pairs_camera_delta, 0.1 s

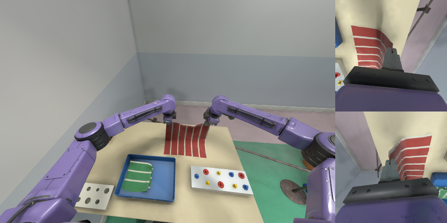R 250 77 710, -2 53 85, -9 84 -53, 2. L 6 72 730, 3 54 84, 8 -84 53, 2. Base. Head 3 44. Camera 1537, 0 -72 -70

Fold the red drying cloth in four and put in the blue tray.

R: position x=+2 y=-4 z=+35 rotation rx=+2.5 ry=+0.4 rz=-0.4 grip=-2 | L: position x=+2 y=-3 z=+35 rotation rx=+2.5 ry=-0.1 rz=+0.0 grip=-2 | base forward=+0 left=+0 turn_left=+0.0
